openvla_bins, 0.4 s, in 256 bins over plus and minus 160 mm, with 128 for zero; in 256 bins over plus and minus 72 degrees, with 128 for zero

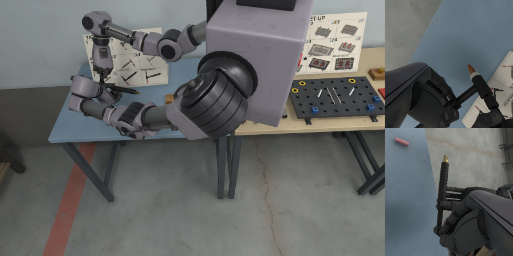R -398 -246 1108, -48 43 76, 42 88 -23, 4, tips 16 36 124, 21 52 125, 5 58 126, -12 41 58, -27 38 53. L -356 -178 1125, 33 -54 78, 9 -80 -59, 14, tips 15 -31 124, 22 -61 126, 5 -60 125, -12 -60 121, -30 -55 109. Base. Camera 1803, -7 -63 -78

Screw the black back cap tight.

127 128 127 109 195 175 0 128 128 128 128 128 128 128 127 128 128 129 127 128 129 127 128 128 128 128 128 128 0 128 128 128 128 128 128 128 128 128 128 128 128 128 128 128 128 128 128
